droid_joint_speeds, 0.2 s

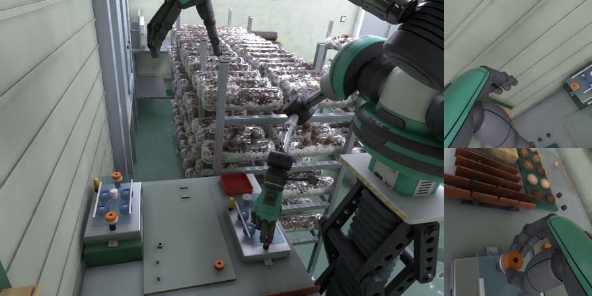R joints 11 49 -55 123 33 -50 5, 292 -59 82, -1 0 -100, 56 83 0, 20, tips 14 30 124, 23 65 125, 6 64 124, -10 42 56, -22 42 51. L joints 121 5 -86 61 -97 90 -124, 533 -51 606, 0 0 -100, -100 0 0, 96, tips 15 12 123, 21 -106 124, 4 -106 125, -13 -107 122, -28 -104 102. Torso joints 449. Base. Camera 603 526 720, -22 -85 -48, -97 22 6

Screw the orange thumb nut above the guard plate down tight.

[-0.91, -0.71, 0.41, 0.24, -2.12, -0.96, 2.10, 0.94, 0.000, 0.000, 0.000, 0.000, 0.000, 0.000, 0.000, 0.000, 0.000, 0.000, 0.000, 0.000, 0.000, 0.000, 0.000, 0.00, 0.00, 0.00, -0.01, 0.00, 0.00, -0.01, 0.00, 0.000, 0.000, 0.000, 0.000, 0.000, 0.000, 0.000, 0.000, 0.000, 0.000, 0.000, 0.000, 0.000, 0.000, 0.000, 0.000, 0.000, 0.000, 0.00]
